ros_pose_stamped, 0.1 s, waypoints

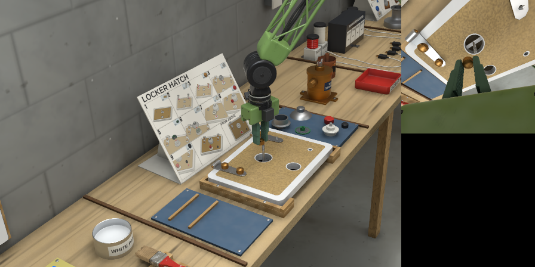R 781 -40 108, 0 1 -100, -88 -47 -1, 21. Base. Camera 1112 1420 979, -9 -87 -48, -99 14 -7
pose: {position: {x: 0.7808, y: -0.0404, z: 0.1078}, orientation: {x: -0.858, y: 0.514, z: 0.001, w: 0.006}}
gripper: {position: 0.0212}
base: {forward: 0.0000, left: 0.0000, turn_left: 0.000}

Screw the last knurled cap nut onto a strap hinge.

pose: {position: {x: 0.7198, y: -0.1202, z: 0.1254}, orientation: {x: -0.957, y: 0.290, z: 0.002, w: 0.003}}
gripper: {position: 0.0155}
base: {forward: -0.0002, left: -0.0002, turn_left: 0.001}
